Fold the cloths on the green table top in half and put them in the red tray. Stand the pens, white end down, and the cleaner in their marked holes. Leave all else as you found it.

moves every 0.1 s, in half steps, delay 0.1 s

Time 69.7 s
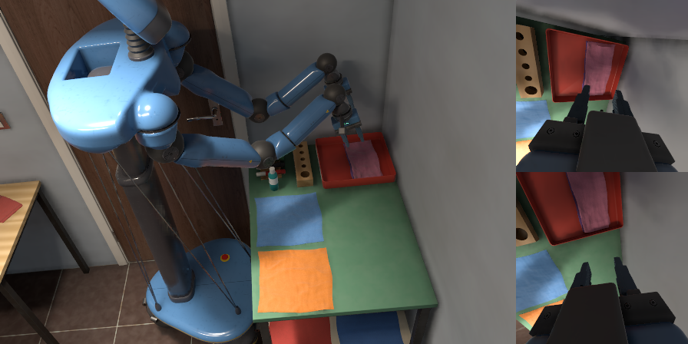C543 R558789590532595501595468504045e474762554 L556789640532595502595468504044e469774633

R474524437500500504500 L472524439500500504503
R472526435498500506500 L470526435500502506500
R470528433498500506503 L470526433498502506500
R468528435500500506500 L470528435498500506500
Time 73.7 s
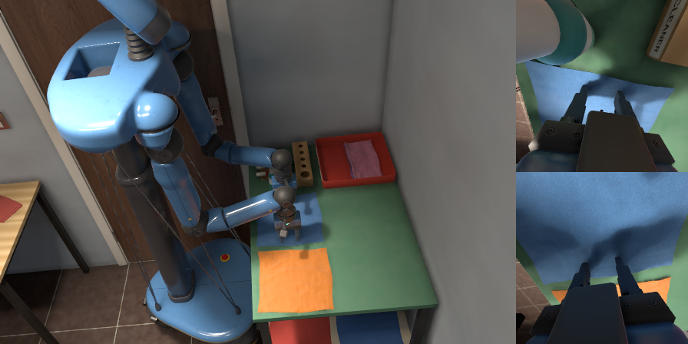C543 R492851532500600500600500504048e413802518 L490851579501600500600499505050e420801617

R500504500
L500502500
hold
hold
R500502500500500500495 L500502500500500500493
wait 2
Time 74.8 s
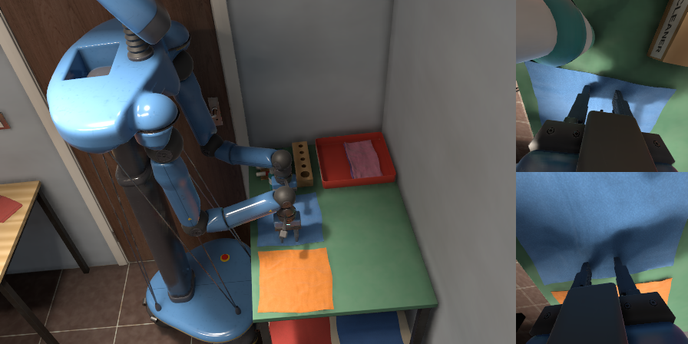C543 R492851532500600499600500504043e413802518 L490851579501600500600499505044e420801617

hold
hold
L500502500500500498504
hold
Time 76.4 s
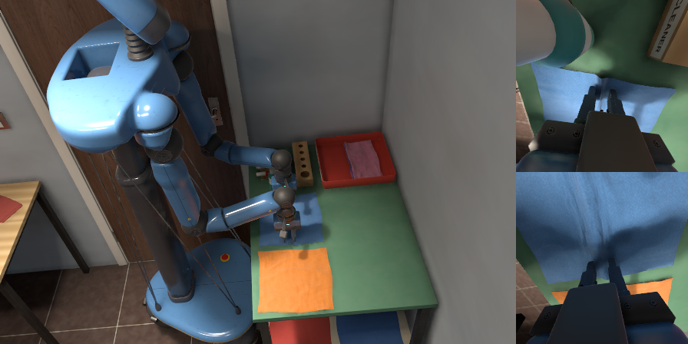C543 R491851532500600500600500504025e413802518 L490851579501600500600499504024e420801617

hold
R502502500500500498493 L500502500500500500493
hold
R502502500500500500500
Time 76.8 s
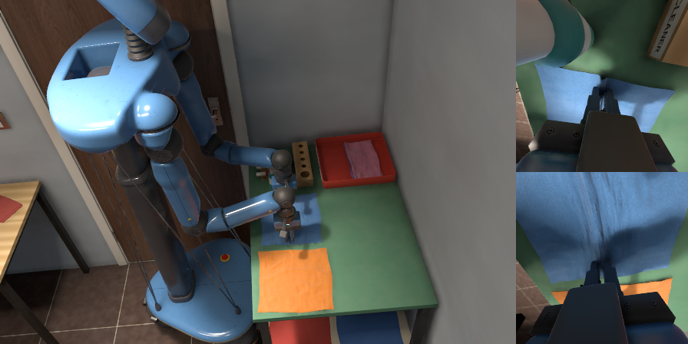C543 R491851532501600500600499504012e413802518 L490851579501600500600499504012e420801617

R502502500500500500496 L500502500500500500496
hold
R500502500500500500495 L500502500500500500495
hold
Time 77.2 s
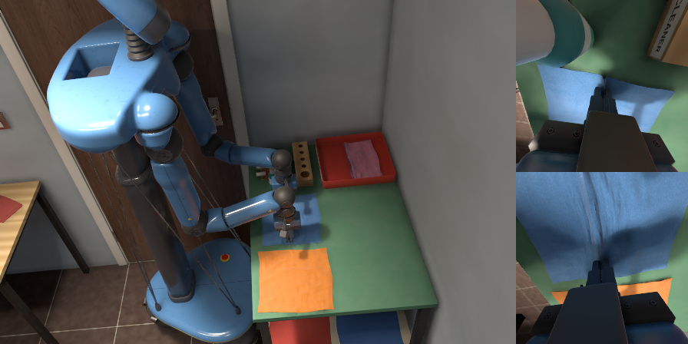C543 R492851532501600500600499504006e413802518 L490851579501600500600499504006e420801617

hold
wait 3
L502498500
L502496500500498500510
L502492500500498500506
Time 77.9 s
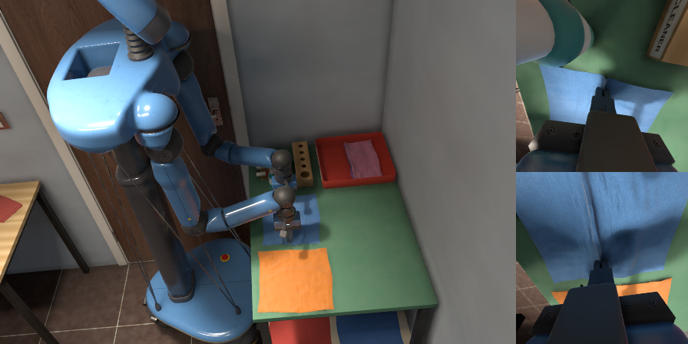C543 R492851532501600500600499504002e413802518 L490851579501600500600499504002e420801617

L502492500500500500511
L504494500
L508496502500500500514
L510496502500500502500
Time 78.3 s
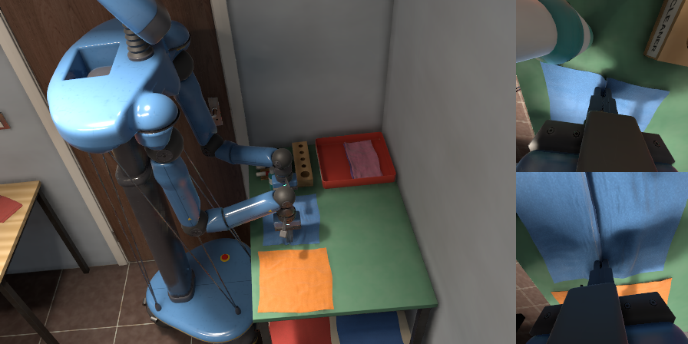C543 R492851532501600500600499504002e413802518 L491850579501600500600499504012e420801617

L512498500500500502509
L510498500
L508500500
L504500500
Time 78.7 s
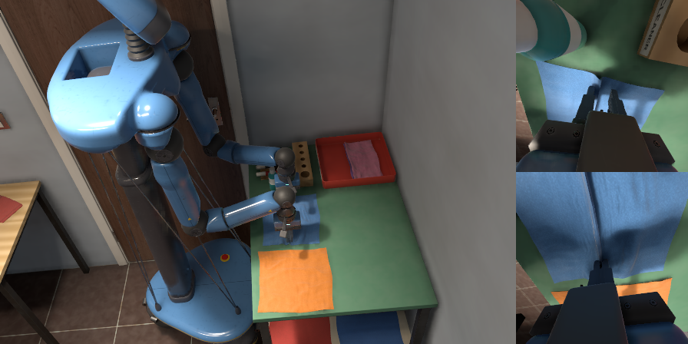C543 R492851532501600500600499504002e413802518 L493849579500600500600500504028e422800616

hold
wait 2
L500502500
L500506500
L500508500
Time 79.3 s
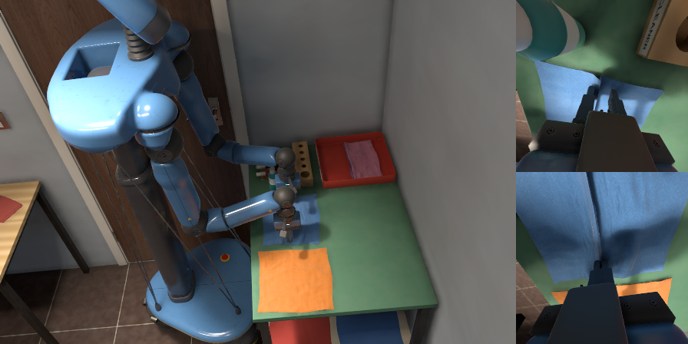C543 R492851532501600500600499504002e413802518 L493850579500600500600500504028e423800616

L500508500
L500508500
hold
L500502500
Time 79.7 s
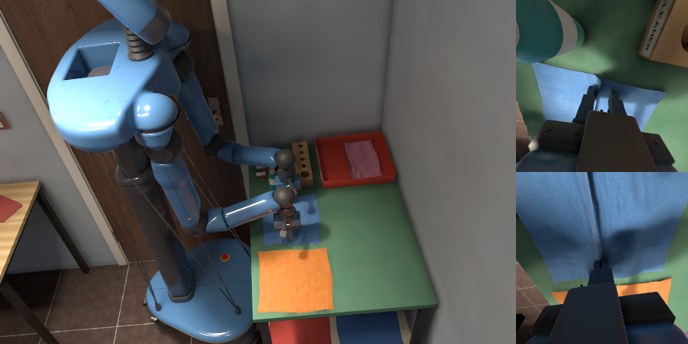C543 R492851532501600500600499504002e413802518 L493851579500600500600500504028e423800616

hold
hold
L500502500500500500494
hold
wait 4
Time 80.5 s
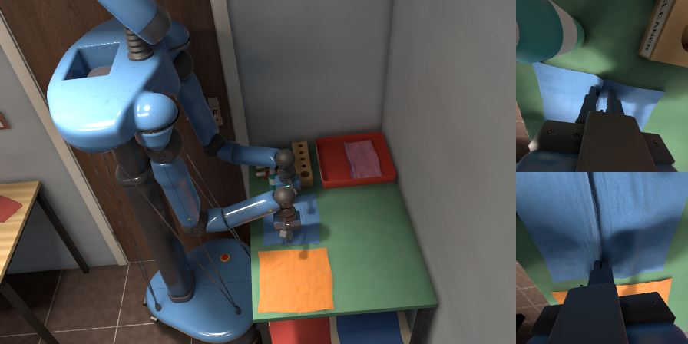C543 R492851532501600500600499504002e413802518 L493851579500600500600500504022e423800616

L500502500500500500494
L496502500
L494502500500500502494
L494502500
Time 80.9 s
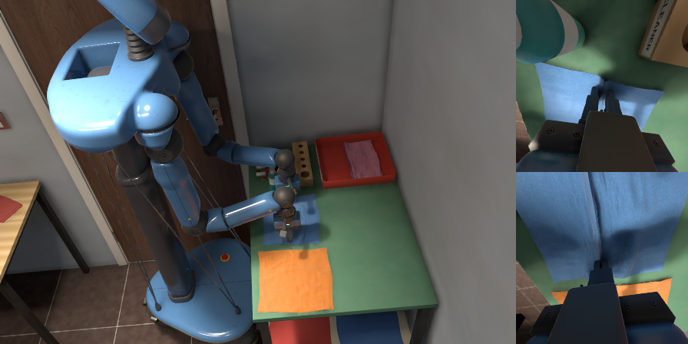C543 R492851532501600500600499504002e413802518 L493851579500600500600500504011e422800616

L494502498500500500497
L492502498
L492502500500500500495
L490502500
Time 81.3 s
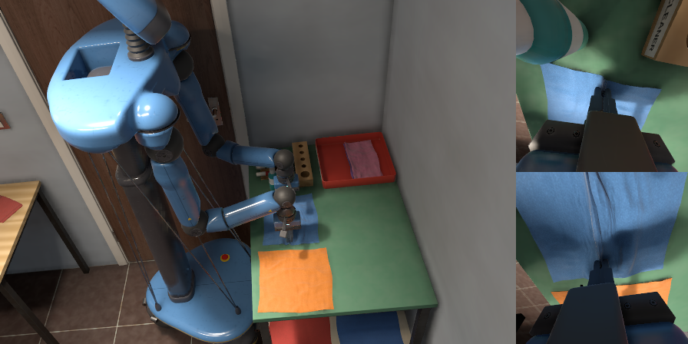C543 R492851532501600500600499504002e413802518 L492851579500600500600500504003e421800616

L490502500
L492502498
L494502498
L496502500
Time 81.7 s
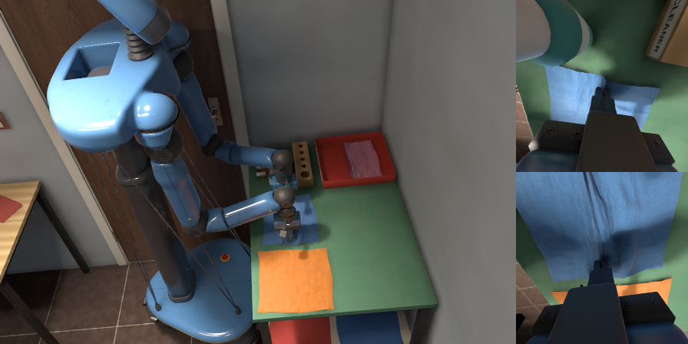C543 R492851532501600500600499504002e413802518 L490851579500600500600500504003e420801617

hold
hold
R502498500 L498498500
R502492500500500498500 L498492500500500500500
R502482500 L502482500500500498500
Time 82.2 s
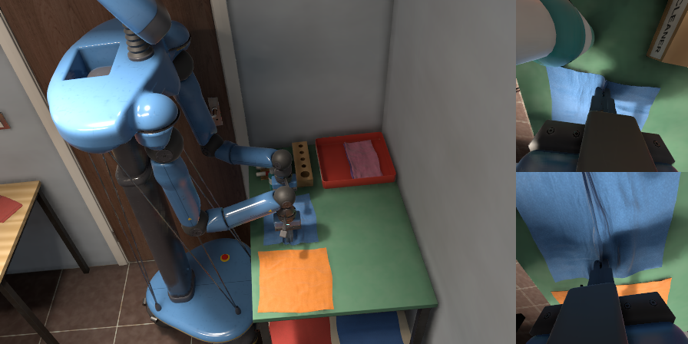C543 R492851532501600500600499504002e413802518 L490851579500600500600500504003e420801617

R502476500500500496500 L504474500500500496500
R504470500500500496500 L504468500500500494500
R504466500500500496500 L502466502500500494500
R506466500500500494500 L504466502502500494500
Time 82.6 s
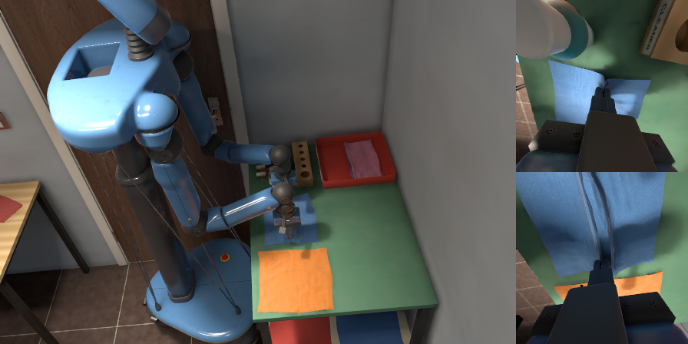C543 R492845532504600500600496504002e413802518 L491845579503600499600497504003e420801617

R506468502500500494500 L506468500502500492500
R508468500500500494500 L508468500500500492500
R510466500500500492500 L508468502500500492500
R514466500502500490500 L512466502502500490500
